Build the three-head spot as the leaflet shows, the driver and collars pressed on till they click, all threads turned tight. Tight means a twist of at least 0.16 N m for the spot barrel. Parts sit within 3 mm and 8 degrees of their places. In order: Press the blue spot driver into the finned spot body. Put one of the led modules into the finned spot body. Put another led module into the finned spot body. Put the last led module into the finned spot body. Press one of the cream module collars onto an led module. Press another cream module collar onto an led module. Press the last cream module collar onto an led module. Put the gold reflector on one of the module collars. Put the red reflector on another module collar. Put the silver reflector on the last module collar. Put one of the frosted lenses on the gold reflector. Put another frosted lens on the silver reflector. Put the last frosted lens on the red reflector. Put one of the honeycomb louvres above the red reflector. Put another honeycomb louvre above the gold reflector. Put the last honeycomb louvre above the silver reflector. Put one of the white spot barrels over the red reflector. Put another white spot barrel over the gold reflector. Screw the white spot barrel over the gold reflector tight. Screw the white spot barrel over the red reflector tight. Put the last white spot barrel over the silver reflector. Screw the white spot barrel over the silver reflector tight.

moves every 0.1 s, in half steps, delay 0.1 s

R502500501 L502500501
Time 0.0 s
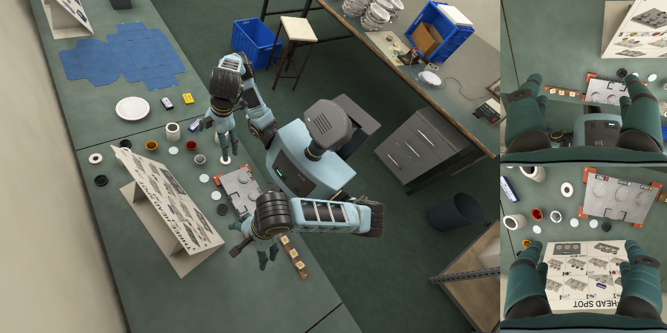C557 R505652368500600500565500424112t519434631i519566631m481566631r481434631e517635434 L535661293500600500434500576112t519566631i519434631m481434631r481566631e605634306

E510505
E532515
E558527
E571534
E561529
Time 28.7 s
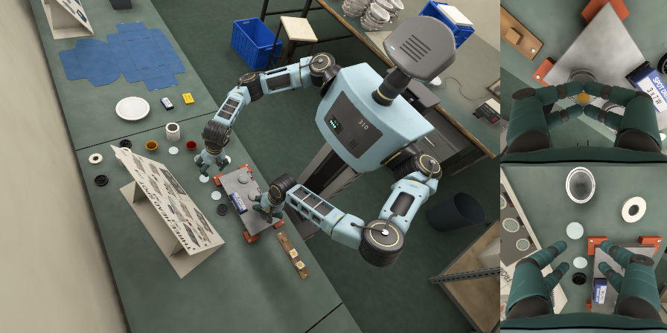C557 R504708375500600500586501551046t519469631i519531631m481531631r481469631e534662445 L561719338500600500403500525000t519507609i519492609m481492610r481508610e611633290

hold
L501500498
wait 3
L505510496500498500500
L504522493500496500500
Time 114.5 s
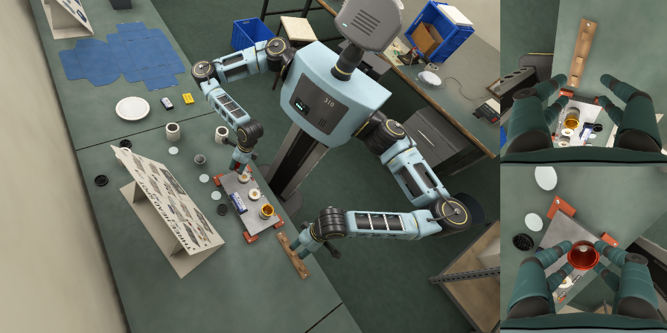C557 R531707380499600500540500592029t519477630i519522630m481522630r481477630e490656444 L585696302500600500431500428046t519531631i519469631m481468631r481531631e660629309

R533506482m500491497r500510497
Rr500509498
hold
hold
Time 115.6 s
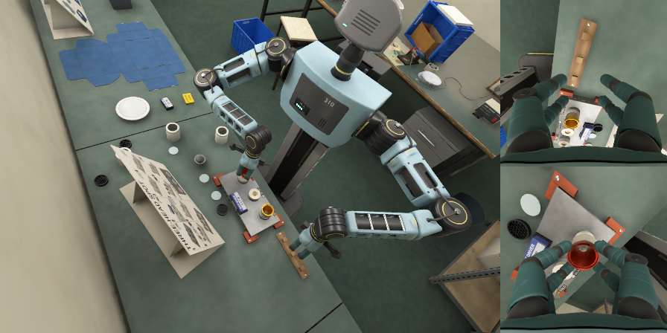C557 R538708375500600500540501592029t519477630i519522630m481522630r481477631e493659437 L585696302500600500431500427046t519531631i519469631m481468631r481531631e660629309

R500498503
hold
R500500503
R501512504
R501524504
R501528504
R501524501
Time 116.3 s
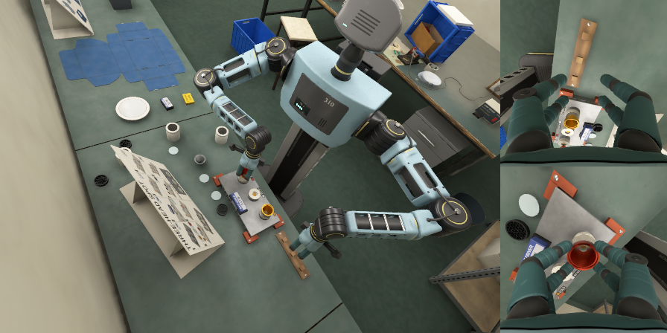C557 R538710375500600500540500592029t519477630i519522630m481522630r481477631e493659437 L585696302500600500431500428046t519531631i519469631m481468631r481531631e660629309

R500514503
R501506501500500500500
hold
Rt499506498i501490497m501490497r501511496
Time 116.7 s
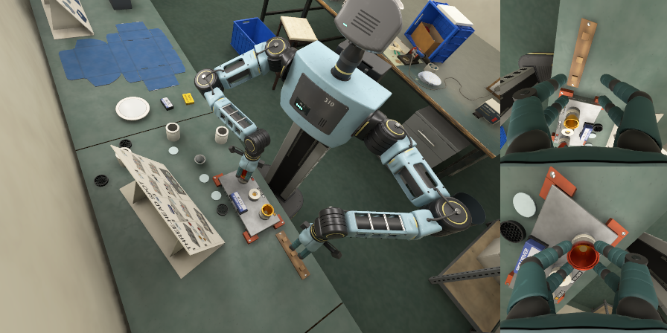C557 R538713375500600500540500592029t519477630i519522630m481522630r481477631e494660438 L585696302500600500431500427046t519531631i519469631m481468631r481531631e660629309

R500502503t499507498i501489497m501489497r501513496
Rt499508498i501487496m501487496r501514495
Rt500504499i500493498m500493498r500507498
Rt501500500i500501500m500500499r500499500
Rt500498500i500502500m500502500r500497500
Rt500496500i500504500m500504500r500496500
Rt499493500i500508500m500507500r500493500
Rt499492501i500509501m500508501r500493501
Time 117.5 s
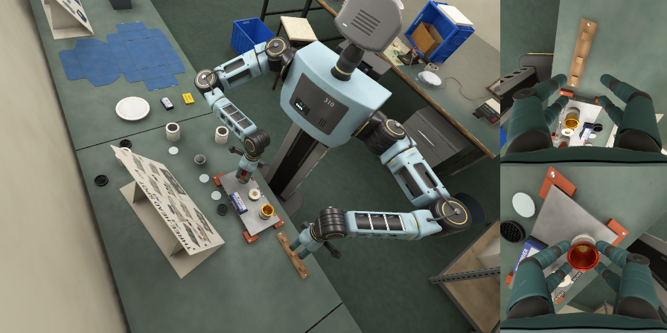C557 R538713375500600500540500592033t519475630i519524630m481525630r481474630e494660438 L585696302500600500431500428046t519531631i519469631m481468631r481531631e660629309

Rt500496501i500506501m500506501r500495501
Rm500503501r500498501
R496484504
R489460508
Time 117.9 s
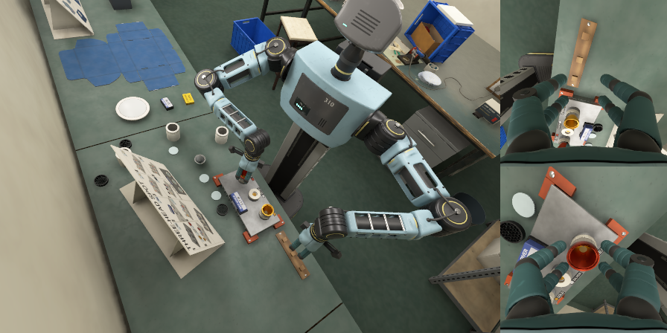C557 R538713375500600500540500592047t519468631i519532631m481532631r481468631e494660438 L585696302500600500431500428046t519531631i519469631m481468631r481531631e660629309

R462450518
R424462534
R392488546
R373510553
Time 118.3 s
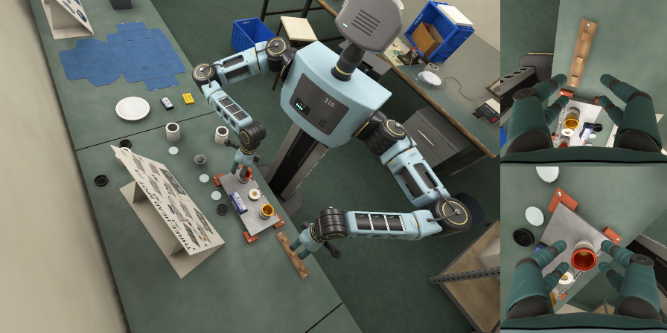C557 R533707378500600499540501592047t519469631i519532631m481532631r481468631e491657442 L585696302500600500431500428046t519531631i519469631m481468631r481531631e660629309

R369524555
R369530555501500501500
R373532553
R379530550
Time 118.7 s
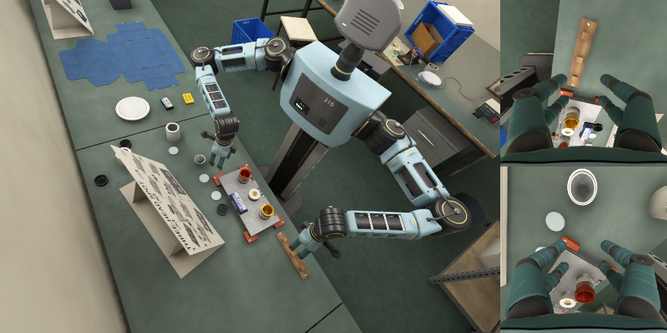C557 R509710387500600500540500592047t519469631i519532631m481532631r481468631e487652459 L585696303500600500431500428046t519531631i519469631m481468631r481531631e660629309

R395526544
R419522534
R449516522
R476510512
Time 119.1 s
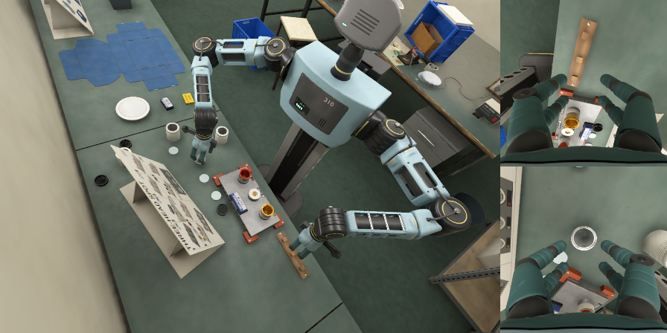C557 R492715394500600500540500592047t519469631i519532631m481532631r481468631e488649469 L585696303500600500431500427046t519531631i519469631m481468631r481531631e660629309

hold
hold
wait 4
R503498500
hold
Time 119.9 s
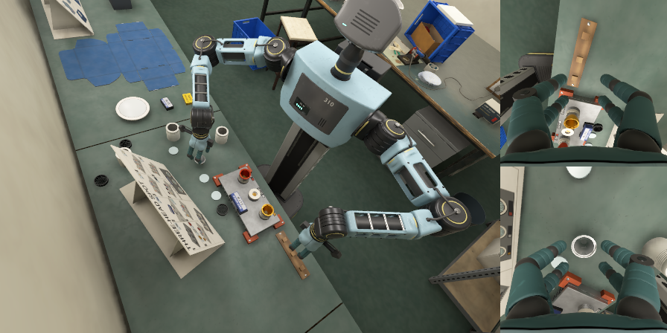C557 R490716395500600500540500592047t519469631i519532631m481532631r481468631e488649471 L585696302500600500431500428046t519531631i519469631m481468631r481531631e660629309

hold
hold
R501522501
R503544503
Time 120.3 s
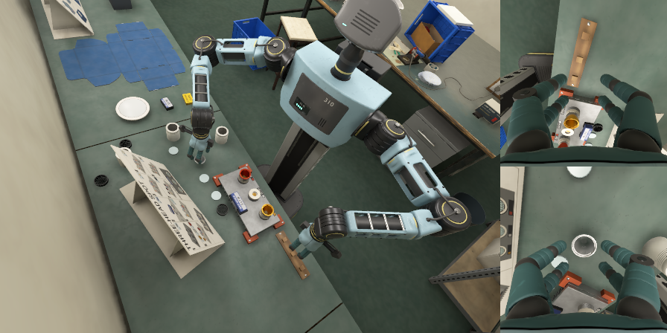C557 R490715395500600500540500592047t519469631i519532631m481532631r481468631e488649471 L585696302500600500431500428046t519531631i519469631m481468631r481531631e660629309

R503556503
R503550503e502510490
R501534501
R501516501
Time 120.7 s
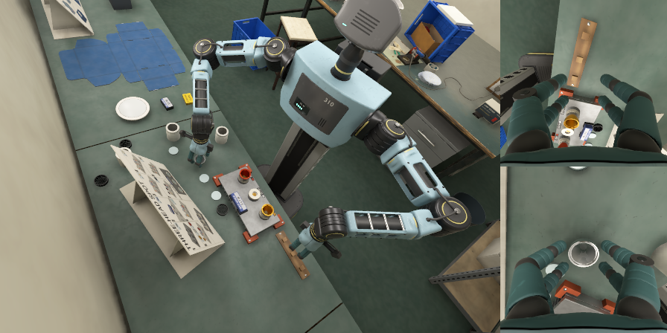C557 R491723395500600501540500592047t519469631i519532631m481532631r481468631e489651470 L585696302500600500431500428046t519531631i519469631m481468631r481531631e660629309

hold
hold
hold
Rt500512500i500488500m500488500r500512500
hold
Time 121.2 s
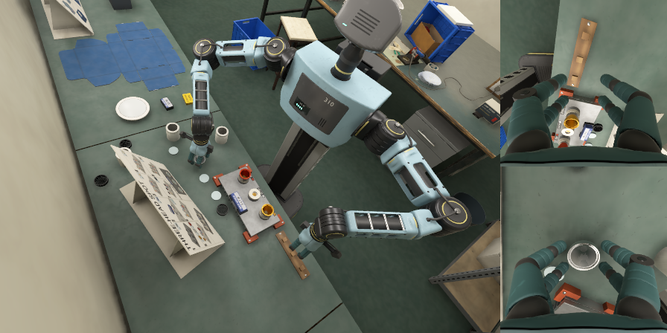C557 R491725395500600500540500592047t519469631i519532631m481532631r481469631e488651469 L585696303500600500431500427046t519531631i519469631m481468631r481531631e660629309

Rt500511500i500488500m500488500r500512500
Rt500502499i500495498m500495498r500505498
Rt499505497i500490496m500489496r500510496
Rt499509496i500484494m500483494r500516494
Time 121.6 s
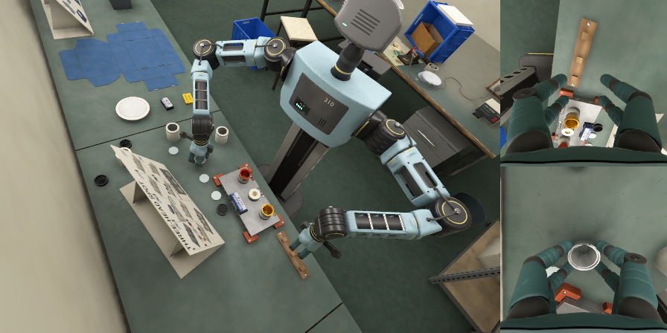C557 R491725395500600500540500592031t519477631i519524632m481524632r481477632e488651469 L585696302500600500431500428046t519531631i519469631m481468631r481531631e660629309

R504486499500498500500i500485495m500484495r500515495
R513460493500496500500
R533438476500488500500i500487496
R562430454500478500500
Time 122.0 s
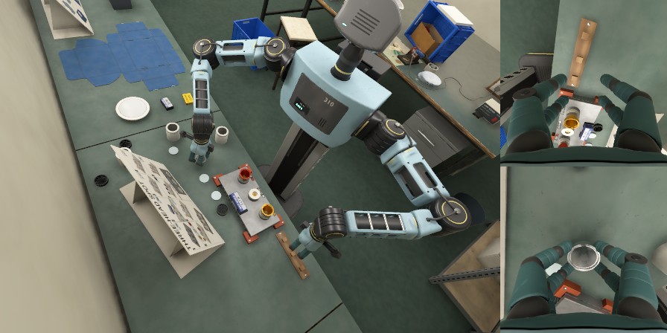C557 R492722394500600500539500592028t519478630i519522631m481523631r481478631e488651469 L585696303500600500431500428046t519531631i519469631m481468631r481531631e660629309

R587434435500470500500
R602438424500466500500
R605442421500464500500
R605444421499462499500
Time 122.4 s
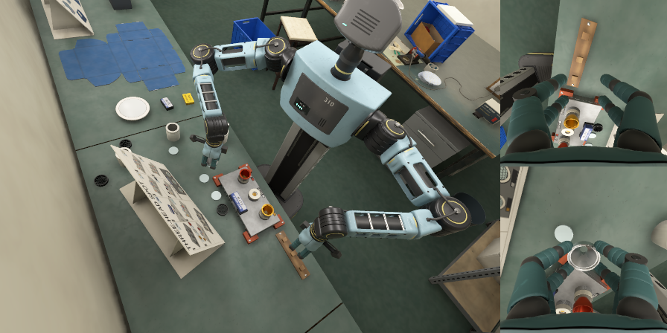C557 R503712385500600500525500597028t519478630i519522631m481523631r481478631e487651460 L585696303500600500431500427046t519531631i519469631m481468631r481531631e660629309

R607448424499462499500
R610454424499462499500
R616464427500462500500
R621480430500460500500
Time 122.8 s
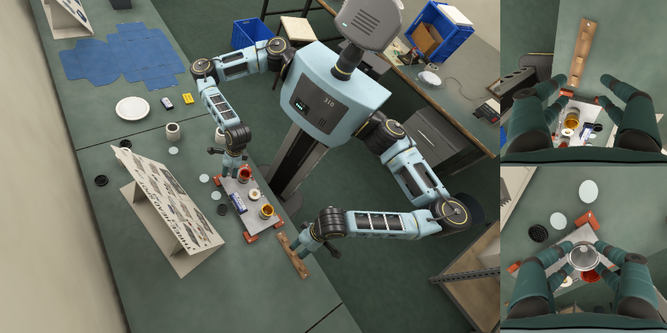C557 R523703370500600500501500600028t519478630i519522631m481523631r481478631e489652441 L585696302500600500431500428046t519531631i519469631m481468631r481531631e660629309

R620500437499462499500
R615518447499464499500
R595532460499470499500
R570538474499478499500
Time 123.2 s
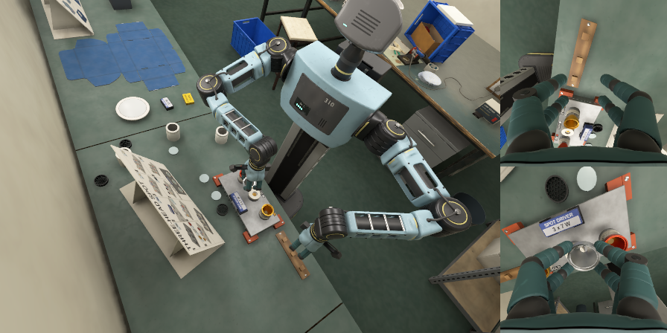C557 R543703359500600501479499598028t519478630i519522631m481523631r481478631e497653423 L585696302500600500431500428046t519531631i519469631m481468631r481531631e660629309

R540534486
hold
hold
hold
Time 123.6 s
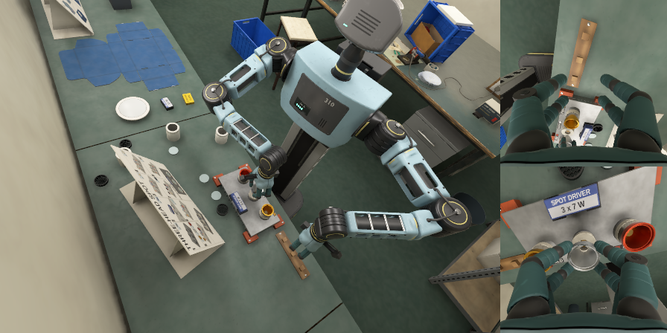C557 R550708356500600500472500596028t519478630i519522631m481523631r481478631e502655416 L585696302500600500431500428046t519531631i519469631m481468631r481531631e660629309

R500500503
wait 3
R499500504
hold
hold
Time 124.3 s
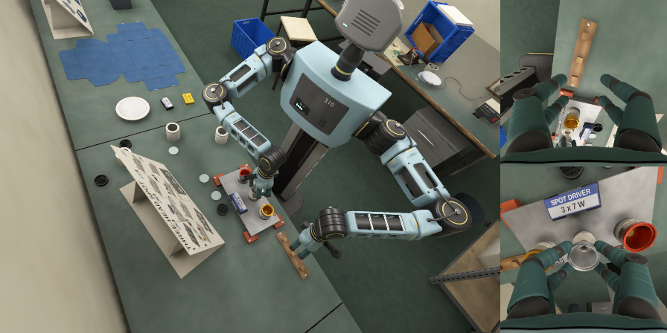C557 R550708356500600500472500596028t519478630i519522631m481523631r481478631e502656417 L585696302500600500431500427046t519531631i519469631m481468631r481531631e660629309

hold
R500512503
R500522503499498501500
R500528503
R500524503
